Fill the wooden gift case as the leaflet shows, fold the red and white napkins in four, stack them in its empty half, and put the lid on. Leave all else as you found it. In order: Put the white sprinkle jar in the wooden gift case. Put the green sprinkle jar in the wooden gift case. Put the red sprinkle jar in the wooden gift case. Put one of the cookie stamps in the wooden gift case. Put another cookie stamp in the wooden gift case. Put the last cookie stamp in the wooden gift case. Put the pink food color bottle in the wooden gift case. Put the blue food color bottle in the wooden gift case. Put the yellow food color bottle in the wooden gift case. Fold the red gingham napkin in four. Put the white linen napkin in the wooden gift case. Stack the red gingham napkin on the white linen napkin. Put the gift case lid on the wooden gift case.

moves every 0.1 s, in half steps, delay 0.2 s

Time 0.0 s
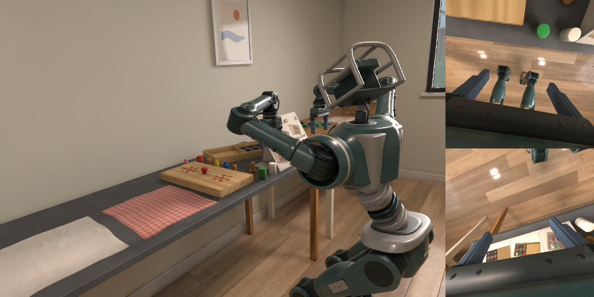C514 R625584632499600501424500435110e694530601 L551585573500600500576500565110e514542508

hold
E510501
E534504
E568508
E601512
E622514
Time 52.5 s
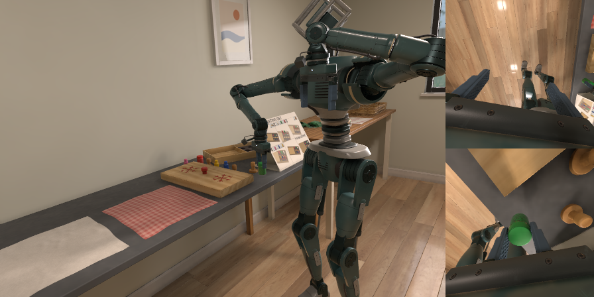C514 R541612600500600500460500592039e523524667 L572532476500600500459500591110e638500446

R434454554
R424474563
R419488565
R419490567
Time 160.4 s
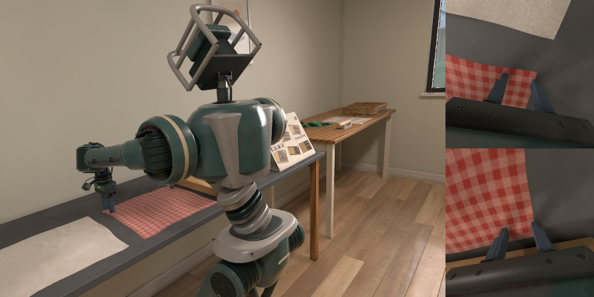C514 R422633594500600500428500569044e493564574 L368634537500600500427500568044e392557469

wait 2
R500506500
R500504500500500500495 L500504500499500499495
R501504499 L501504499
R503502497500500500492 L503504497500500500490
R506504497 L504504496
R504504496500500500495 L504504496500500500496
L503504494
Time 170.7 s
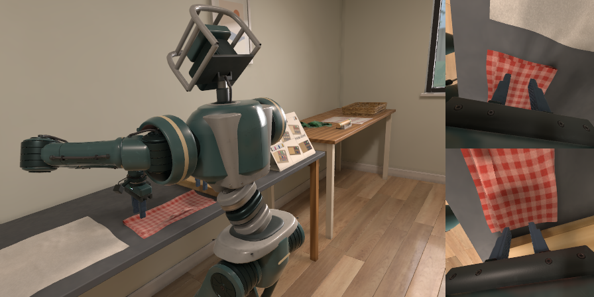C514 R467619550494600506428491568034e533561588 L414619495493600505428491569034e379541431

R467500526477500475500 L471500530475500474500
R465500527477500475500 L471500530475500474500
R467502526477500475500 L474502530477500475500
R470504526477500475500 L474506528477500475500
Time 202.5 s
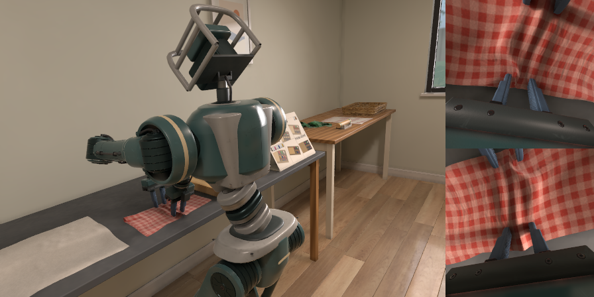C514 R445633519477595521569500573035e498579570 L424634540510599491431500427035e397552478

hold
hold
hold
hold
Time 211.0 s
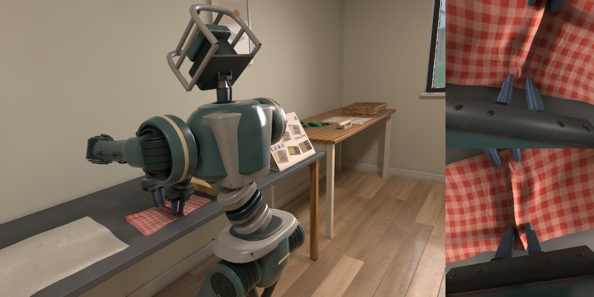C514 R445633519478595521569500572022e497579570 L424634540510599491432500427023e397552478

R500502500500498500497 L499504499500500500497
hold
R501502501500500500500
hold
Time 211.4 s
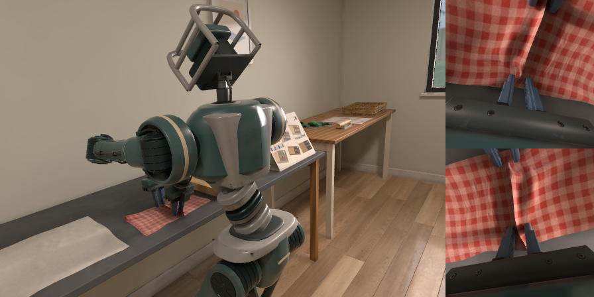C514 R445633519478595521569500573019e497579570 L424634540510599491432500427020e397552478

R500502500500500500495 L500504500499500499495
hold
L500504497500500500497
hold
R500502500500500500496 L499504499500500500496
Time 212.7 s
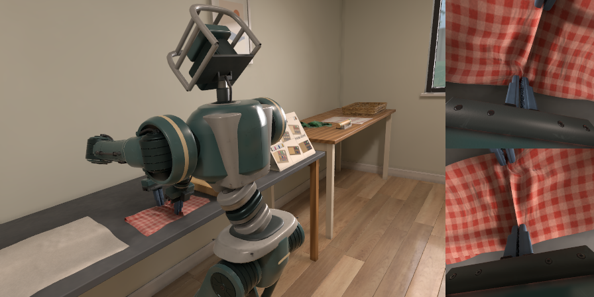C514 R445633519478595521569500573002e498579570 L424633540510599492432501427006e397552477

R500502500500500500497 L499504499497500500505
hold
L501504499500500500500
R500502500500500500506
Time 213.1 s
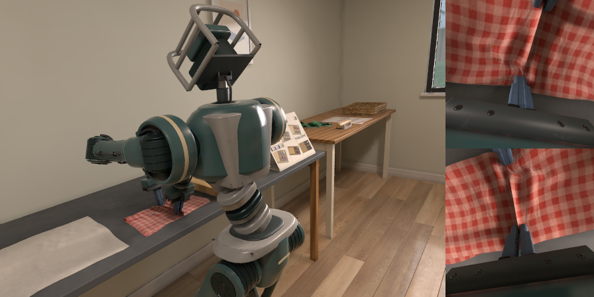C514 R445633519477595521569500572002e498579570 L424633540510599491432500427005e398552478

hold
R500500500 L500500500
hold
hold
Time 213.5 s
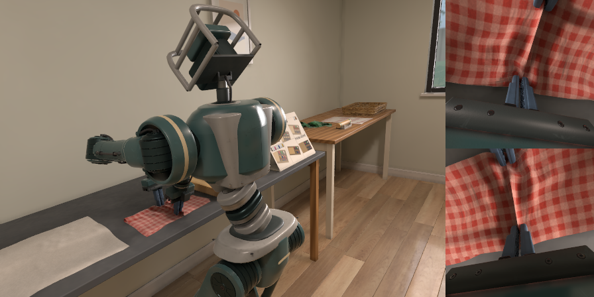C514 R445632519477595521569500572006e498579570 L424633540510599491432500427005e397552477

hold
hold
R500502500 L500500500500500500495
R500504500500500500505
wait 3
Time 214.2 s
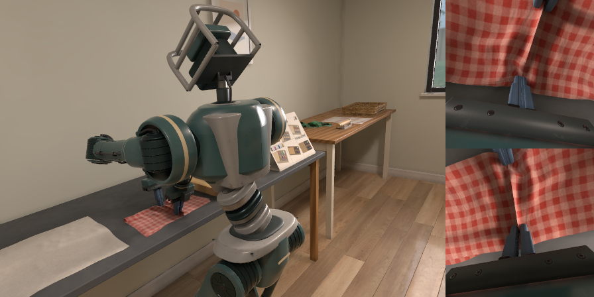C514 R445633518477595521569500573010e498579570 L424633540510599491432500427000e397552478

R501504501500500500507
hold
R501504501500500500506
hold
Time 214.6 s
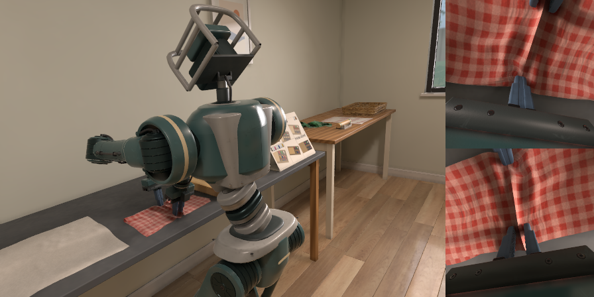C514 R445633519477595521569500573017e498580570 L424633540510599491432500427000e397552478

R500504500500500500506
hold
R501504501500500497506
hold
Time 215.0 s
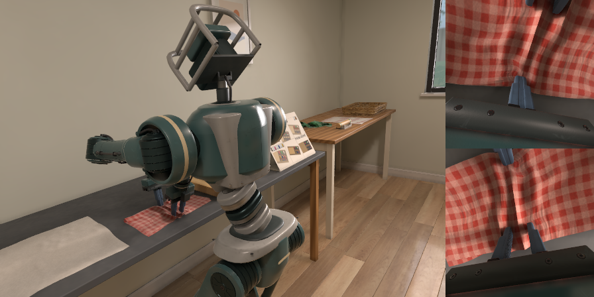C514 R445633518477595521569500573029e498580570 L424633540510599491432500427000e397552478

R501504501500500500506
hold
R500504500500500500504
hold
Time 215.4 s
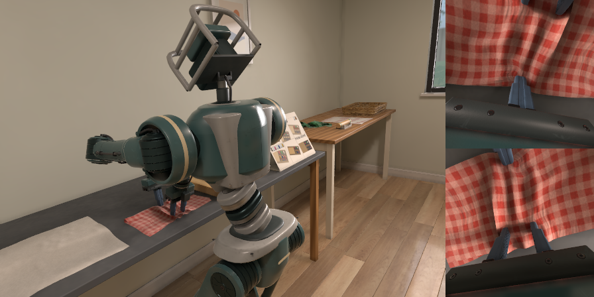C514 R445633519477595521569500573040e498580570 L424633540510599491432500427000e397552478

hold
hold
R500492500 L500490500
R500480500499500499504 L499478499500500500513
R500466500 L497466500
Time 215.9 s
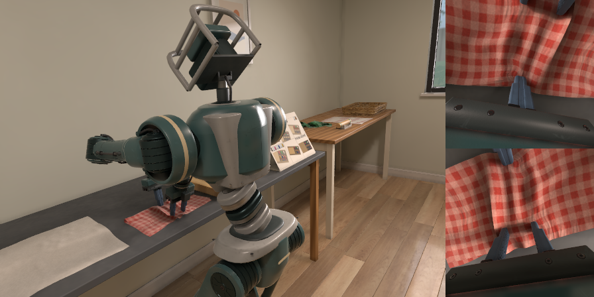C514 R445632519478595522569500573044e497579570 L424633540510599491432500427000e397552477

R500460500500500500506 L499460501500502500531
R499456501 L499454501
R499458501500500500504 L497454503500500500531
R497458503 L497458503
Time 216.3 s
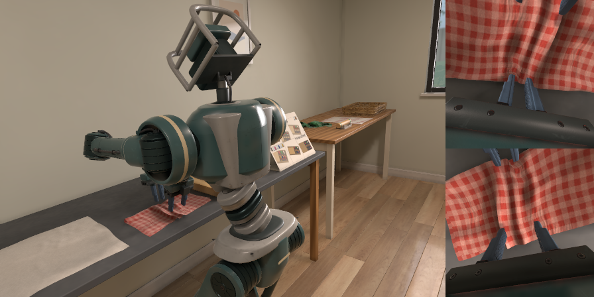C514 R445624519478595521569500573053e496576571 L423625540510599491431500428029e396547476

R499464501500500500503e490472507 L497464503500500500522
R500472500e490470507 L499470501
R500480500 L499478501
R499488501 L500488500
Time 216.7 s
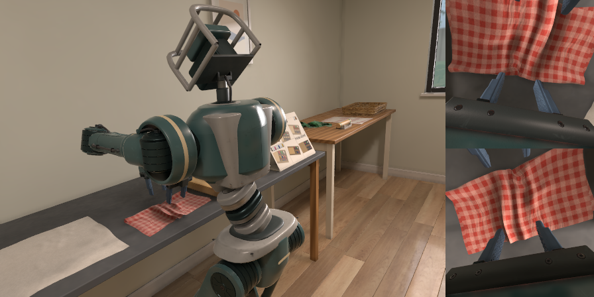C514 R445616519478595521569500573060e494571572 L423617541510599491431500428060e395543476

hold
L500500500
hold
R503502503 L497502497
R516500517499494499500 L484500483
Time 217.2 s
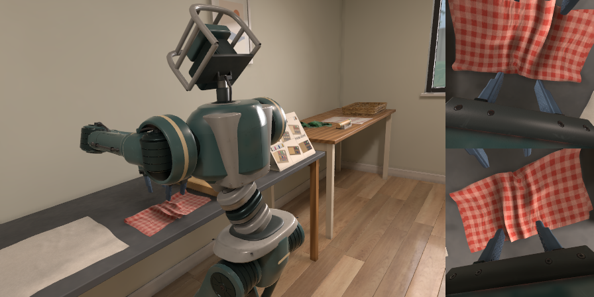C514 R445615519478595521569500573060e494570572 L423615541510599491431500427060e395542476

R536500538499488499500 L467500465
R554498557499480499500 L451500448497500500500
R562500565497476497500 L444500438
R553500562497472497500 L451500439
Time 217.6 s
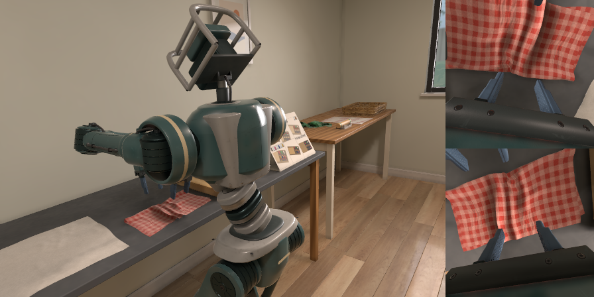C514 R451615526477596519562500578060e504568579 L417615534510599490431500428060e391542469

R537498551499470496500 L466500447501500501500
R519498534499468493500 L484502466
R507500519500466492500 L493502481501500501500
R501502510503464492500 L497502489501500501500
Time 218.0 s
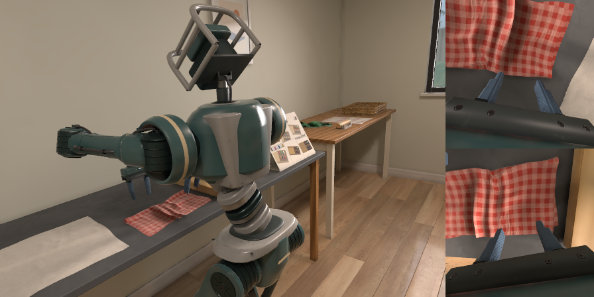C514 R460614537477597512544500590060e523564586 L409615523509599491431500428060e385541458

R501502507503464492500 L497500489503498503500
R500500508502466493500 L500500489503500503500
R500500508500466492500 L500500489503500503500
R500500508500466492500 L502502487503500503500
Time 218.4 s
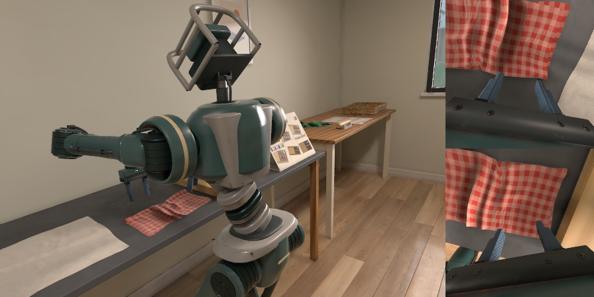C514 R460615539480598508520496598060e525561587 L409615521508599493431500427060e384540455

R500500508502466493497 L502502487503500503497
R500500508502466493500e501484504 L502500487501500501497
R498502510502466493500 L502500487501500501500
R498500510502466493500 L503502489503500503500
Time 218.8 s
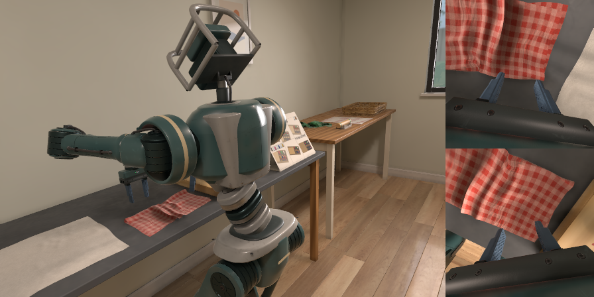C514 R460615540484599504494495600057e525559587 L409616518506600494431500427057e383540452

R498500510502466493500 L503502489
R498500510502466493500 L505500487503500503500
R498502507500466492500 L503500486503500503500
R498502507500466492500 L503502489
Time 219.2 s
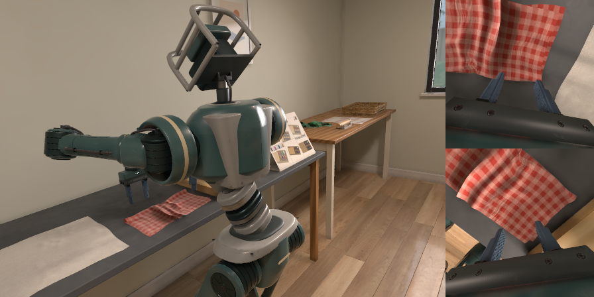C514 R459615543489599501469495595057e525557588 L410616516504600496431500427057e382539450

R498502507502466493500 L503502489501500501500
R500502508502466493500 L503502489501500504500
R500502508502466493500 L505502490e500490497
R500502506502466493500 L505504490503500503500
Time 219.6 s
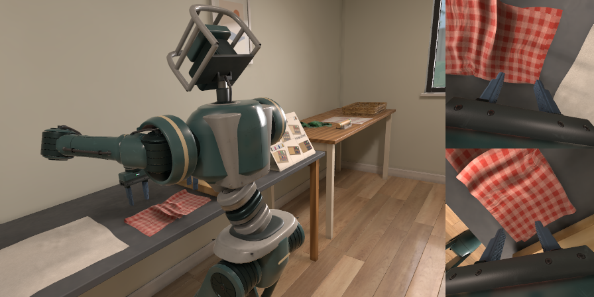C514 R459615544495600500444498583057e523556587 L410616513501600498431499427057e382539448

R500502506502468493500 L506504492
R498500504500480494500 L503502494501500501500
R499500501499492499500
hold
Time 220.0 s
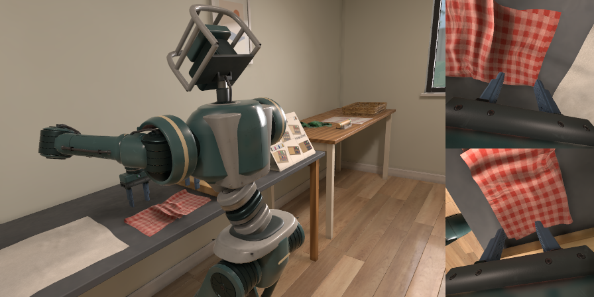C514 R459615545500600500430500571057e521555587 L411617512500600499431500427057e382538447

hold
R499500501500486500500 L502502496
R498502504501472499500 L504504493
R498504504501466499500 L504504493
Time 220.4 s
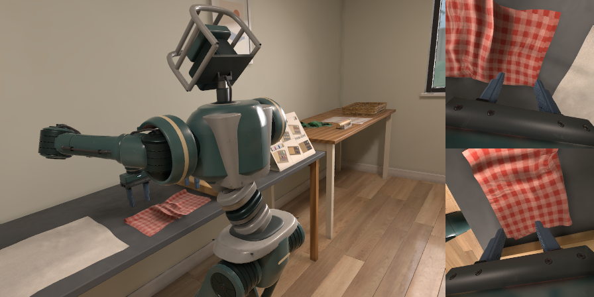C514 R459616545499600499426500568057e521555587 L411617511500600499431499427057e382538446

R498504504500464500500 L504504493
R498504504500464500500 L504504493
R498504504500464500500 L504504493
R497504503500464500500e497494500 L504504493
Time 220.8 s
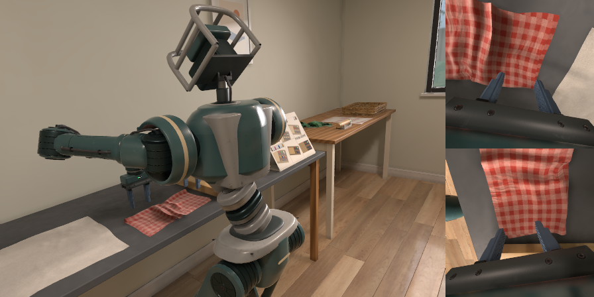C514 R459616546500600500412500547057e521555587 L412618510500600499431499427057e382538446

R497504503500466500500 L506504495
R497504503501466501500 L506504495
R497504503501464501500 L506504495
R499504501500464500500 L506504495
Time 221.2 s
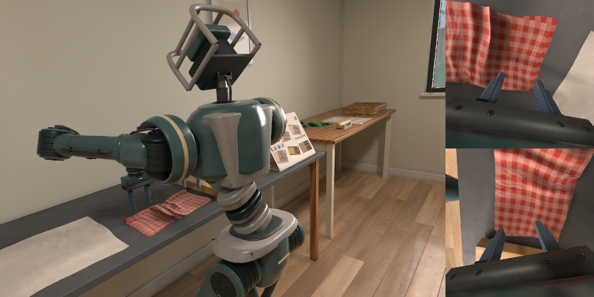C514 R458617547500600500403500523057e521554587 L413619508500600499431499427057e381538445

R499504501500466500500 L507504496
R499504501500466500500 L507506496
R497506500500466500500 L507506496
R499506499500466500500 L504506496
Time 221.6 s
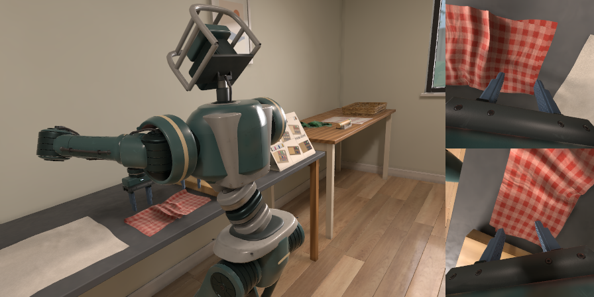C514 R458618547500600500400500496057e520554587 L415620507500600499431499427057e381539445

R500506500500466500500 L504504496
R500504500500464500500 L504504496
R499504501500464500500 L504506496
R497506500500464500500 L504506496
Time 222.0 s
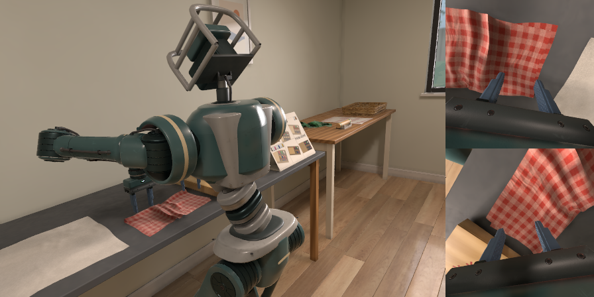C514 R457619547500600500404500471057e520554587 L416621507500600499431499427057e381539445

R499506501500466500500 L504506496
R500506500500466500500 L506506497
R500506500500466500500 L506506497
R497514500500468500500e494494500 L507512496
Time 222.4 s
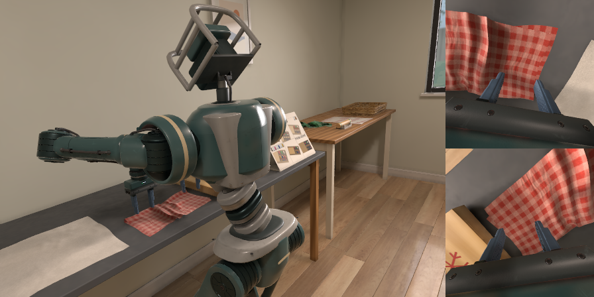C514 R457620547500600500415500447057e520554587 L417622506500600499431499427057e381540445

R497524500500470500500e493502498 L509520492
R497534500500476500500 L507530493
R499538499500484500500 L506532497
R499526499500492500500 L503522500
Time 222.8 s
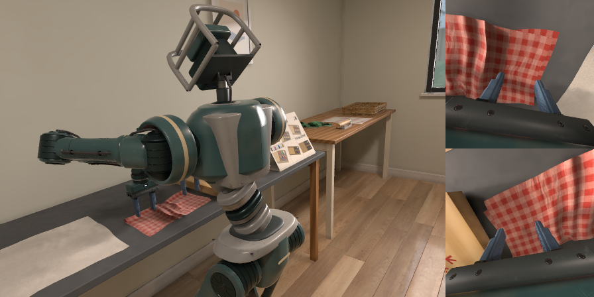C514 R457625547500600500428500430057e518555587 L418626505500600499431499427057e381542446

hold
hold
R501500501 L500500500
hold
R500504500 L500504500501500501500
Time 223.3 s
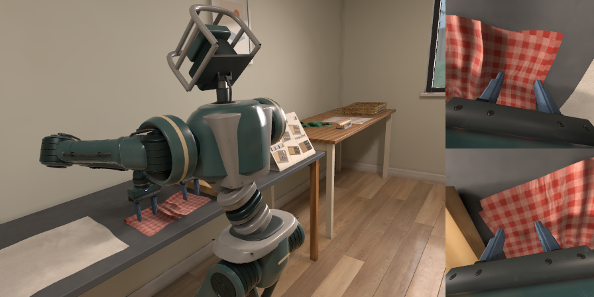C514 R456629547500600500431500428057e518557586 L419629504500600499431499427057e381544446

R500508500 L500510500
R499512501501498501500 L500516500
R499514501 L500518500501500499500
R500516500 L500518500
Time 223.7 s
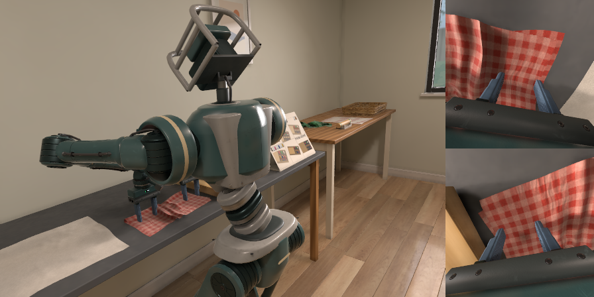C514 R457630547500600500431500428057e518557586 L419630504500600500431499427057e381545447

R500516500 L497514500
R500512500 L500512500
R500508500 L500510500
R500506500
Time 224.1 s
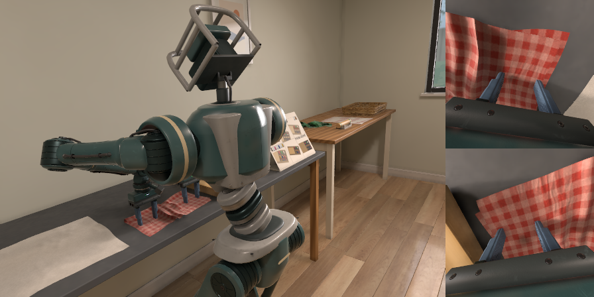C514 R456633547499600500431500427057e518559586 L418633505500600500431500427057e381547447

L500504500500500500497
R500504500499500499497 L500504500500500500496
R500504500499500499496
L500504500500500500503
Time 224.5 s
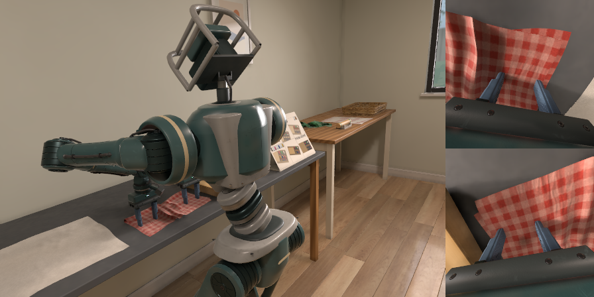C514 R456633547500600501431500427056e517559586 L418634505500600500431500427053e382547447

R500504500499500501503
hold
hold
hold
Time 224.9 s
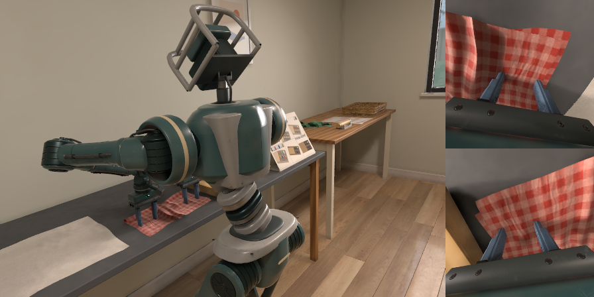C514 R456633547500600500431500427056e518559586 L419634505500600500431500427056e382547447

hold
R501502501
hold
hold
R500502500
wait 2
L497502497
R501502501 L495502494
R503502503 L493504493
L495502491
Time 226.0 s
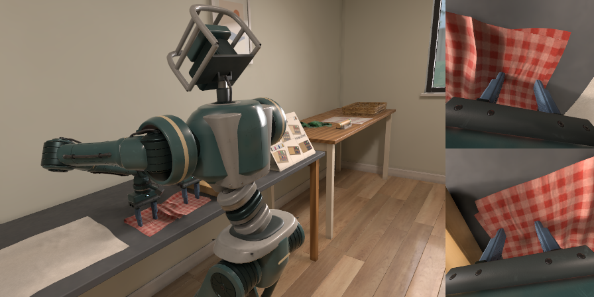C514 R456633547500600500431500427056e518559586 L418634504500600500431500427056e381547446

R503502503 L495502491
R503502503 L493504493
R503502503 L493504493
R503502503 L493502493e497494491
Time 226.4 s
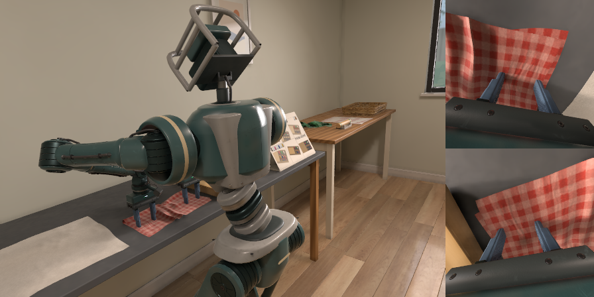C514 R457633548500600500432500427056e518559586 L417634503500600500431500427056e381547444

R503502503 L493502493e497494491
R503502503 L493504493e499498493
R503502503 L493504493e497496491
L493504493e499500493
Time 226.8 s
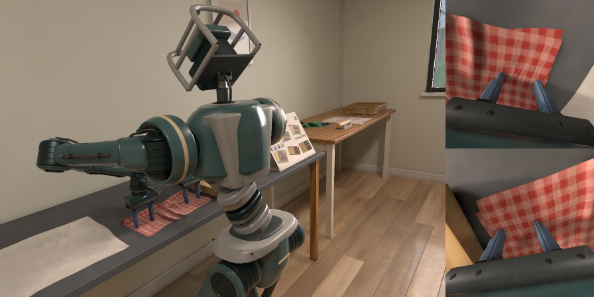C514 R457633548500600500431500427056e519559586 L416634501500600500431500427056e381546443

R501502501 L495502494
hold
hold
hold
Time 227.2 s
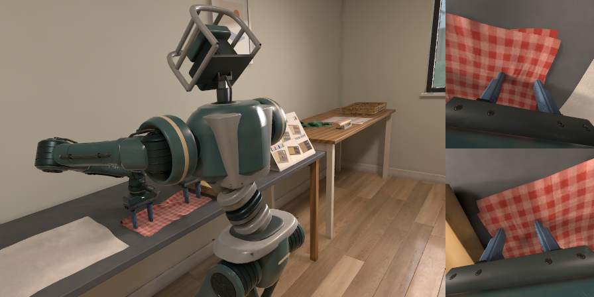C514 R458633549500600500431500427056e519559586 L415634501500600500431500427056e380546442

R503478494 L494480505
R507458487501502499503 L488458517499500499503
R514454471504502504500 L475452546496500496500
R517464457507500507506 L464462573492500491503
R507474444508500509500 L470474591492500491500
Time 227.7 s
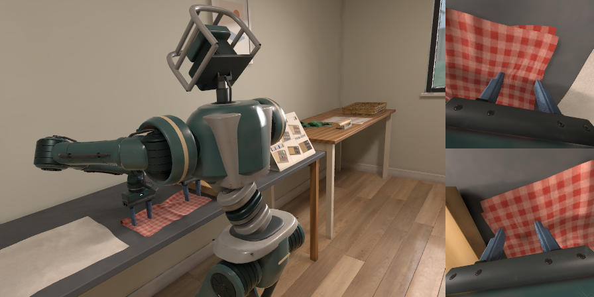C514 R459628547500600501431501428059e520556587 L413628503500600499431500427059e381543443

R493482435507500507500 L490482595495500491500
R468490428 L527490590
R447498429 L556496582499500499500e539504587
R438504435 L567504574
